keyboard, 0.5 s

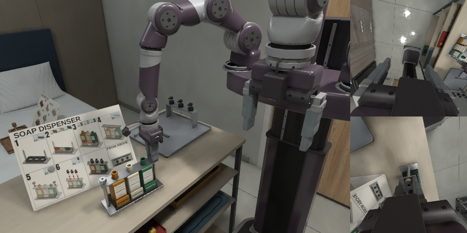R -109 552 759, 0 100 0, 59 0 -81, 22. L 171 228 374, 0 100 0, -72 0 70, 94. Base. Camera 692, -2 45 89, 100 4 0

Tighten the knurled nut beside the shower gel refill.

R> z15
